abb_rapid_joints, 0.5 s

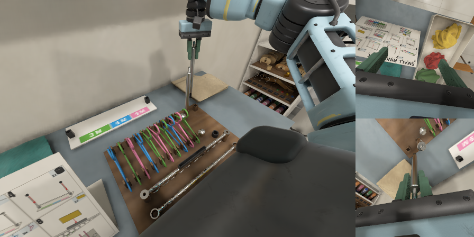R joints 145 45 -112 57 106 -97 36, 608 -447 303, 0 -1 -100, 44 90 -1, 18. L joints 47 124 12 106 132 -107 21, 315 443 461, 0 0 -100, 0 100 0, 110. Torso joints 376. Base. Head -37 47. Camera 189 -48 538, 54 -41 -73, -61 -80 0
T_ROB_R: MoveAbsJ [144.6,45.2,-111.6,57.4,106.0,-97.2,36.0], vmax, fine, tool0;
T_ROB_R: g_MoveTo 18.2;
T_ROB_L: MoveAbsJ [47.5,124.0,11.8,106.1,132.0,-107.4,20.9], vmax, fine, tool0;
T_ROB_L: g_MoveTo 110.0;
Set_torso [376.3];
Set_base [0.0,0.0,0.0];
Set_head [-37.3,46.9];

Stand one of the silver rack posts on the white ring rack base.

T_ROB_R: MoveAbsJ [144.0,44.4,-111.5,56.7,105.7,-96.6,39.8], vmax, fine, tool0;
T_ROB_R: g_MoveTo 1.3;
T_ROB_L: MoveAbsJ [47.6,124.0,11.7,106.1,132.0,-107.4,20.9], vmax, fine, tool0;
Set_base [0.0,-0.1,0.0];
